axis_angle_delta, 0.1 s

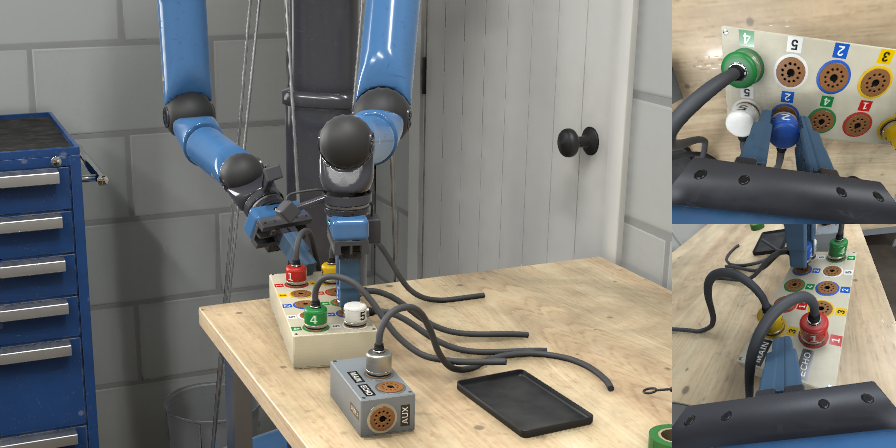R 430 174 70, 49 72 -50, 83 -56 1, 0. L 575 295 82, 0 1 -100, -90 -44 0, 30. Camera 2011 808 608, -90 -33 -27, -35 94 0

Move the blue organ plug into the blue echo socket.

right position: -0.4 -0.3 -2.6; rotation: -0.77 0.64 0.07 3.8; gripper: 0.1
left position: 0.1 0.2 -0.2; rotation: -1.00 0.02 -0.09 0.5; gripper: 1.5
